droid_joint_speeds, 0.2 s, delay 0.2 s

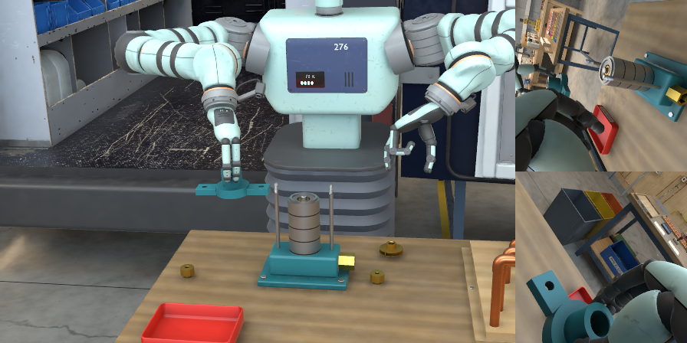R joints 88 51 -71 89 90 -76 68, 595 -115 241, 0 0 -100, 97 26 0, 28, tips 12 19 104, 18 60 105, 3 60 105. L joints 88 74 -82 99 137 -51 -59, 532 191 238, 42 -4 -91, 9 100 0, 36, tips 12 -6 104, 13 -73 105, 5 -36 62. Torso joints 301. Base. Camera 1831 191 673, -93 -19 -32, -19 98 -4

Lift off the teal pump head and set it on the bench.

[-0.29, -0.09, -0.19, -0.16, -0.42, 0.48, -0.12, 0.83, 0.000, 0.000, 0.000, 0.000, 0.000, 0.000, 0.000, 0.000, 0.000, 0.01, 0.01, 0.00, 0.01, 0.00, 0.00, 0.01, 0.55, 0.000, 0.000, 0.000, 0.000, 0.000, 0.000, 0.000, 0.000, 0.000, -0.003, 0.000, 0.000, 0.00]
